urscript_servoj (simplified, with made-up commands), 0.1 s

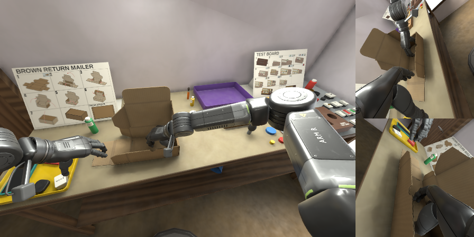R joints 94 33 -109 105 58 -38 28, 485 -30 18, 14 -6 -99, 52 86 2, 58, tips 14 9 124, 23 80 125, 6 84 125, -10 40 66, -21 39 60. L joints 65 70 -59 128 78 -63 -12, 405 223 109, 17 15 -97, -46 89 6, 96, tips 15 12 123, 21 -105 124, 4 -106 125, -13 -106 122, -28 -105 102. Torso joints 248. Base. Camera 112 -19 540, 70 -18 -69, -23 -97 2
right: servoj([1.6329, 0.5684, -1.9103, 1.8336, 1.0040, -0.6627, 0.4880])
right: rq_move(101)
right: set_thumb([0.014, 0.009, 0.124])
right: set_index([0.023, 0.080, 0.125])
right: set_middle([0.006, 0.084, 0.125])
right: set_ring([-0.010, 0.040, 0.066])
right: set_little([-0.021, 0.039, 0.060])
left: servoj([1.1269, 1.2193, -1.0257, 2.2271, 1.3593, -1.1014, -0.2076])
left: rq_move(0)
left: set_thumb([0.015, 0.012, 0.123])
left: set_index([0.021, -0.105, 0.124])
left: set_middle([0.004, -0.106, 0.125])
left: set_ring([-0.013, -0.106, 0.122])
left: set_little([-0.028, -0.105, 0.102])
set_torso([0.248])
set_base([0.000, 0.000, 0.0000])

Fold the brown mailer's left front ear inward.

right: servoj([1.6147, 0.5605, -1.9247, 1.8193, 0.9944, -0.6641, 0.4870])
right: rq_move(90)
right: set_thumb([0.015, 0.010, 0.124])
right: set_index([0.026, 0.090, 0.126])
right: set_middle([0.006, 0.083, 0.125])
right: set_ring([-0.010, 0.041, 0.066])
left: servoj([1.1309, 1.2157, -1.0250, 2.2229, 1.3611, -1.1063, -0.2075])
left: set_index([0.021, -0.106, 0.124])
left: set_middle([0.004, -0.106, 0.126])
left: set_little([-0.028, -0.104, 0.103])
set_torso([0.247])
set_base([0.000, 0.000, 0.0001])
